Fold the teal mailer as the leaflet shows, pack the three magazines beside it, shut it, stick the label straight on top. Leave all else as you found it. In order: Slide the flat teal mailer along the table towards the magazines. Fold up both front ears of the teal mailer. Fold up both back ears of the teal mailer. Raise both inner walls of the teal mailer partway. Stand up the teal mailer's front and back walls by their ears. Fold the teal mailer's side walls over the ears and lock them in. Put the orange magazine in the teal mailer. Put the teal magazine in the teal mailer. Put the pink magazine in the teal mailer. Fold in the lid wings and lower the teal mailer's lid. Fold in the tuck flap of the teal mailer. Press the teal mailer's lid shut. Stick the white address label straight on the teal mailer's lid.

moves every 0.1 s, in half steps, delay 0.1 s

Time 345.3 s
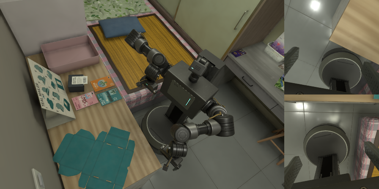C555 R541753431500600500432500573110e513688487 L569761320500600500432500573110e627692349

hold
R500498500 L500498500
R500494500e500494500 L500492500e500494500
R500486500e500486500 L500486500e500486500
R500478502e498478500 L500478500e500478498
R500472502e498472500 L500472500e500472498
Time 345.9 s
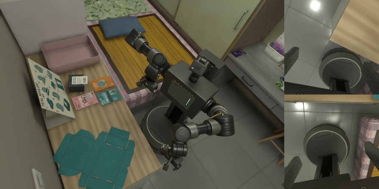C555 R541751431500600500432500573110e513686487 L569759320500600500432500573110e627691349

R500468500e500466500 L500466500e500466500
R500462500e500460500 L500462500e500460500
R502454500e502454500 L500454500e500454502
R502446500e504452500 L502446500e500452504
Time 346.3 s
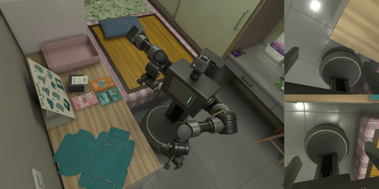C555 R541744431500600500432500573110e513679487 L569752320500600500432500573110e627684349

R500444500e510448505 L502444500e497452508
R500448500e510448507 L500450502e498454504
R500454500e498456498 L500456502e498456500
R500456500e502454502 L500456500e500456500
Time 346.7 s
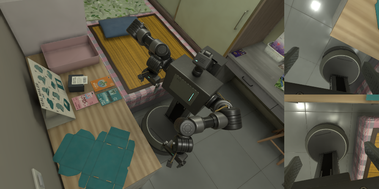C555 R541733431500600500432500573110e514669488 L570741320500600500432500573110e627674350

R500460500e496460498 L500458498e500456500
R500456500e496460498 L500456500e500456500
R500456500e496460498 L500456502e500456498
R500454500e504452504 L500456500e500456500
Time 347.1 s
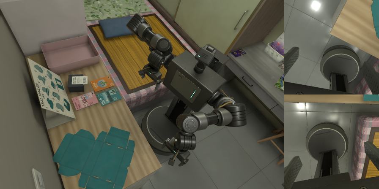C555 R541725431500600500432500573110e514660487 L570732320500600500432500573110e627665350

R500456500e500456500 L500456500e500456500
R500454500e504452502 L500454500e500456500
R500458500e496458498 L500456500e500456498
R500454500e500454500 L500454500e500454500
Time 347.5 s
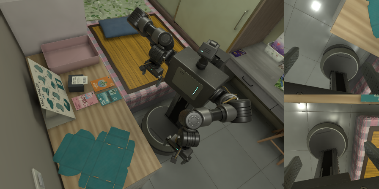C555 R541715431500600500432500573110e514651488 L569723320500600500432500573110e627656350

R500452500e506450504 L500452500e500454502
R500452500e504452502 L500452500e500454502
R502456502e496460496 L502456502e500456500
R500460500e494462496 L500458500e502458498
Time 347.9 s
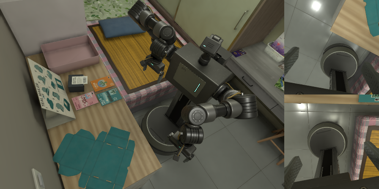C555 R541706431500600500432500573110e514641488 L569714320500600500432500573110e627647350

R498454500e504452504 L500456500e500456500
R500454500e500454500 L500456500e500454500
R502456502e496460496 L502456500e500456500
R502456500e504454502 L500454500e500456502
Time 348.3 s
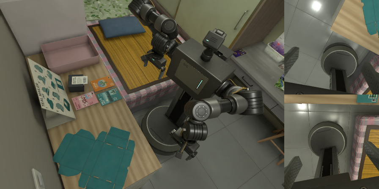C555 R541697431500600500432500573110e514632488 L569705320500600500432500573110e627638350

R500456500e506452504 L500456500e500458500
R500456500e498460498 L500458500e500456500
R500456500e500456500 L500456500e500456500
R500458500e496460496 L500456500e500456498
